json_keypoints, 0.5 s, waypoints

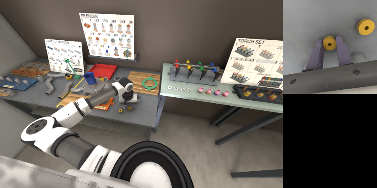R 610 174 21, 0 0 -100, -26 96 0, 25. Base. Head 11 49. Camera 247 15 607, 65 13 -75, 20 -98 0
{"arm": {"points": [610.2, 173.9, 141.3, 616.1, 152.1, 21.4, 604.3, 195.2, 21.3]}, "base": [0.0, 0.0, 0.000], "head": [0.199, 0.848]}

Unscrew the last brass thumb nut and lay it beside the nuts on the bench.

{"arm": {"points": [610.0, 175.0, 162.0, 617.6, 146.8, 42.1, 602.4, 202.3, 42.0]}, "base": [-0.1, 0.0, 0.000], "head": [0.198, 0.848]}
